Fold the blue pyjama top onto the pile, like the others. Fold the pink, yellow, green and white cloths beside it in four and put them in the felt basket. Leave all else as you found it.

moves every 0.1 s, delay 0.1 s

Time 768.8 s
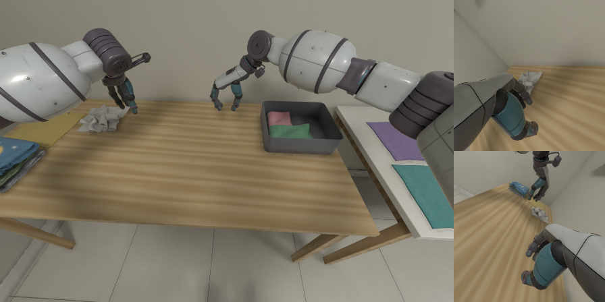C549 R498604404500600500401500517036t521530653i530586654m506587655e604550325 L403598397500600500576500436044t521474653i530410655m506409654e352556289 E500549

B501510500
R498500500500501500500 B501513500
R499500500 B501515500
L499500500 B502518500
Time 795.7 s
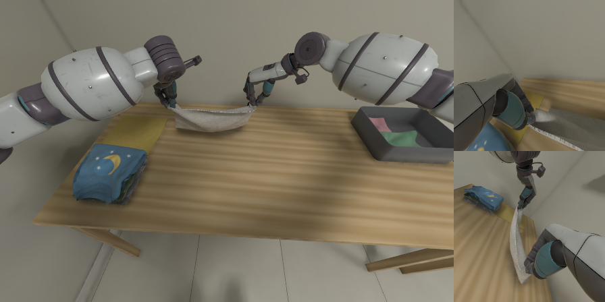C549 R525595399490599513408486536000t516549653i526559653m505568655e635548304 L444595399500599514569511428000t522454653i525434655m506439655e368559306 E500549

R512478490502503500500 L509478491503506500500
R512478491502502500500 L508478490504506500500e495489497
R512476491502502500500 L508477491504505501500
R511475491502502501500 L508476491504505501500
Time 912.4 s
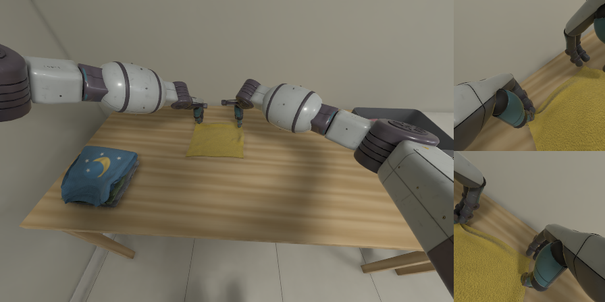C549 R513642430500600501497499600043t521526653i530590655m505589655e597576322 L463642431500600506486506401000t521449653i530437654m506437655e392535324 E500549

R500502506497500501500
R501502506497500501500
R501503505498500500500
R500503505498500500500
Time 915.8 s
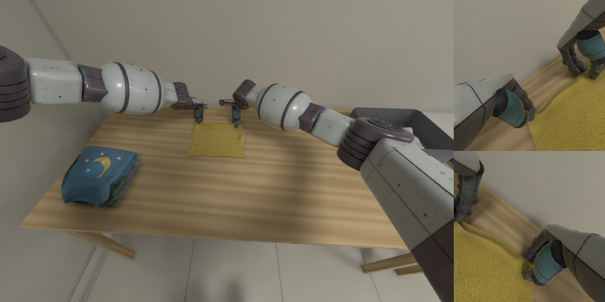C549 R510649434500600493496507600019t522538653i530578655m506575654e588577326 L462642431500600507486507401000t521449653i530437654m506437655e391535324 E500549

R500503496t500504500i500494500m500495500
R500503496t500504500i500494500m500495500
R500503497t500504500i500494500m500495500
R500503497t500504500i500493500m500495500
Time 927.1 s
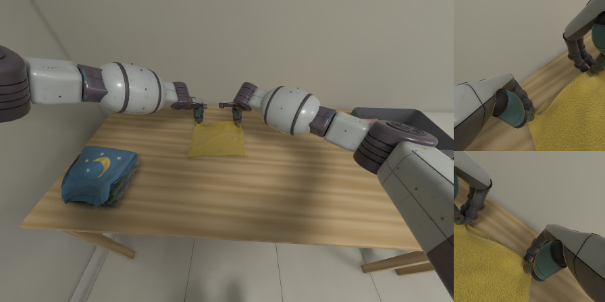C549 R511643428500600505497495600000t524550652i530572655m506568653e597577322 L462642431500600507486507401000t521449653i530437654m506437655e391535324 E500549

hold
Rt501524490i498481492
R500500500
hold
Ri499480492
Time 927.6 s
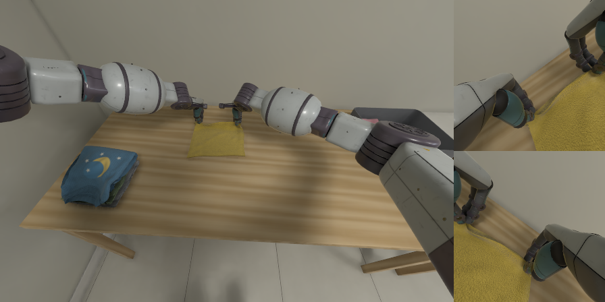C549 R511643428500600505497495600000t524550652i529571655m506567653e598577322 L462642431500600507486507401000t521449653i530437654m506437655e391535324 E500549

R500500500501500499500
hold
R500500500500500500500
hold
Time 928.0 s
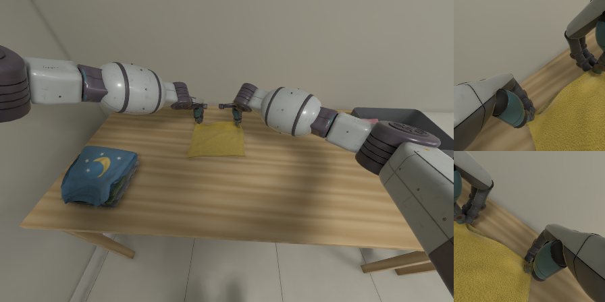C549 R511642428500600505497495600000t523550652i528571655m506567653e598577322 L462642431500600507486507401000t521449653i530437654m506437655e391535324 E500549

Rt502524490
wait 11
R500498499502500500500 L500498497501500500500
R500495497503499500500 L499496493503500500500
R500492495505499500500 L498493490504499500500
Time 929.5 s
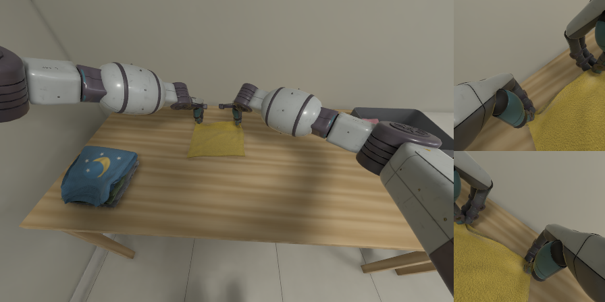C549 R511642427500600507497493600000t523550652i528571655m506567653e598577321 L462641430500600508486508401000t521449653i530437654m506437655e391535323 E500549

R500490493506500500500 L498491487506499499500
R500490492507500499500 L498490486507500499500
R500490491507499499500 L498490486506500500500
R500490491507499499500e512499494 L498490487506499500500e485501490
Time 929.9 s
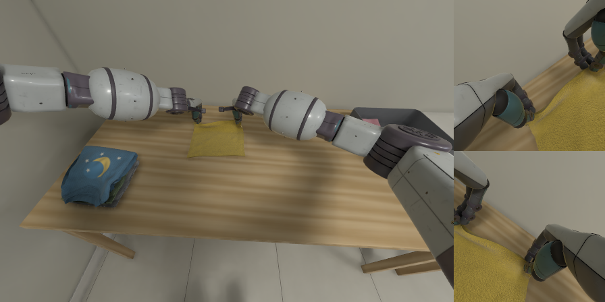C549 R511638425501599516496484599000t523550652i528571655m506567653e603578319 L462637425501599517487517402000t521449653i530437654m506438655e383537319 E500549

R501491491507500500500e511499494 L499491488506499500500
R500490490507500500500 L499491487507500499500
R500491489507500499500 L499490487507500499500
R500490488507499499500i501480492 L498490487507499500500
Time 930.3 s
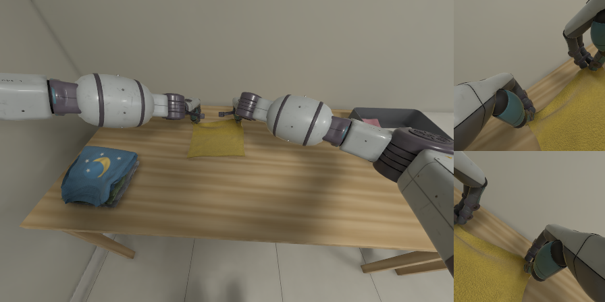C549 R511633421501596527495473596000t523550652i528572655m506567653e607578317 L461633420501596527487527404000t521449653i530437654m506438655e376538314 E500549

R499489488507499500500 L498489487507499500500
R501489488507499500500 L498490488507499500500
R500491487507499500500 L499491488507500500500
R500494487507500499500e509502494 L499495488506500500500e490506492
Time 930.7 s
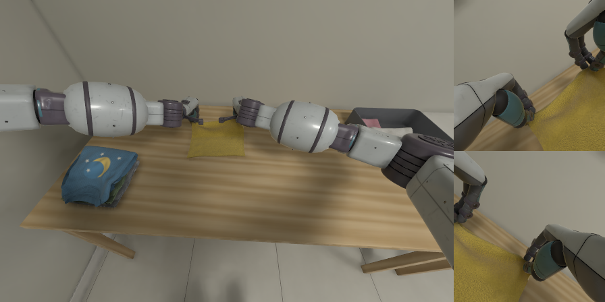C549 R511628416501593537494463593000t524550652i531572655m506567653e612579313 L461628415501593537489536408000t521449653i530437654m506438655e370541310 E500549

R500497488506500499500 L499497488507499500500e492507493
R500499489506499500500 L498499489507499500500
R500500489507499500500 L499499489507499500500
R501501488507500499500 L499501488507500500500
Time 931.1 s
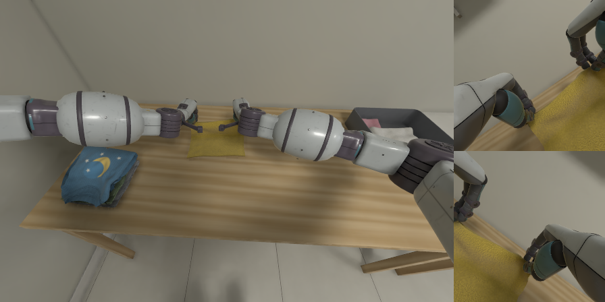C549 R511627411501589546493454589000t524550652i531572655m506567653e616581310 L460626410501589546490546412000t521449653i530437654m506438655e366544306 E500549

R501501488507500499500 L499501487507500500500
R500504487507499500500 L498505487507499500500
R500507486508499500500 L499507486507499500500e496514494
R500511485507499500500m500493497 L499511486507499500500e497514495
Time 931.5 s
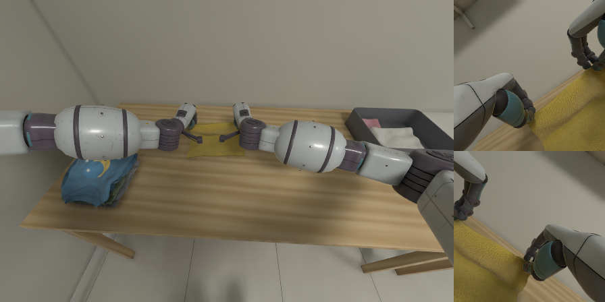C549 R511627406501584555492445583000t524550652i531572655m506567653e618585307 L460627405501584555490554417000t521449653i530437654m506438655e363550303 E500549

R500512485507499500500 L499512485507499500500e497516494
R500514485507499500500 L498514484507499500500e497517494
R501513485506500500500 L498514484507499500500
R501515484505500499500e503511491 L499515484506499500500
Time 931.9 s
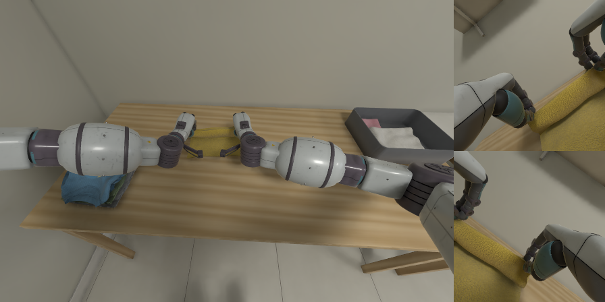C549 R511632400500578563491437577000t524551652i531572655m506566653e620590302 L459631399500578563492563423000t521449653i530437654m506438655e362556300 E500549

R500514484506499500500e503510491 L500515484505499500500
R500515484505499500500e503511490 L500516484504499500500
R500516484504499500500e502511490 L500516484504500501500
R500515485503500500500 L500515485503500501500
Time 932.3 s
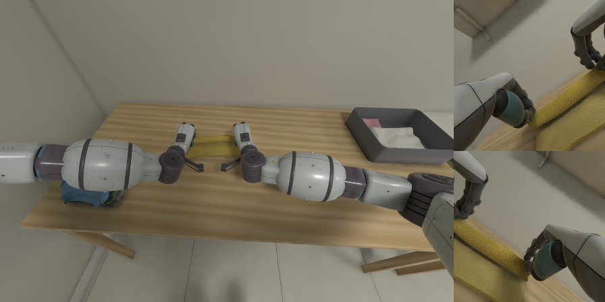C549 R511638393499573569491432572000t524551652i531572655m506566653e622595297 L459637392499573568493568427000t521449653i530437654m506438655e361562298 E500549

R500514485502500500500 L500514486503499500500
R500512488 L500512488
R501508492 L500508491
R501504496 L500504496
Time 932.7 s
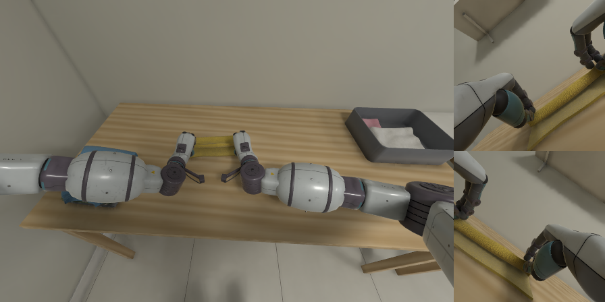C549 R511643388499571570491430571000t524551652i531572655m506566653e622599294 L459643387499571571493571430000t521449653i530437654m506438655e361568296 E500549

hold
R500500500
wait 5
Rt499513494i498487494m500499498 Lt503485493i500508495m500503496
Rt498496500i499500498m500510501 Lt501504499i500493500m500489499
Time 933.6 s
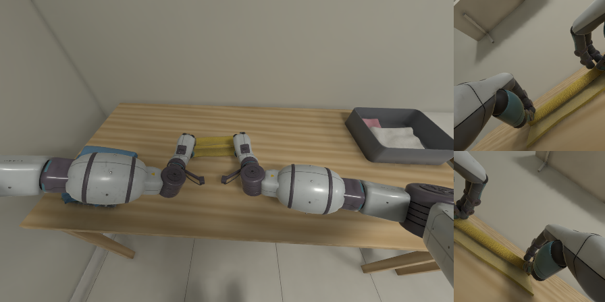C549 R511643387499571570491430571000t524551652i531572655m506566653e622600293 L459643386499571571493571429000t521449653i530437654m506438655e361569296 E500549

Rt497483501i499510499m500514501 Lt501516501i500484501m500483500
Rt497481502i500511500m500516501 Lt500521502i500486501m501485500
Rt498483502i500511501 Lt500516501i500486500m500487500
Rt500494501i500504501m500504501 Lt500507500
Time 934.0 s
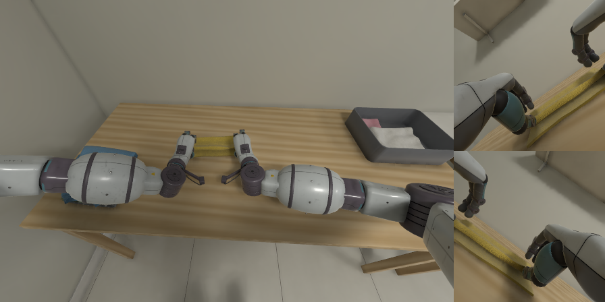C549 R511643387499571570491430571026t521536653i530582654m505581654e622600293 L459643386499571571493570429021t522464653i530423655m506422654e361569296 E500549

Li500495500
Ri500499500 Lm500499500
Rt500501500
L500499500
R500499500
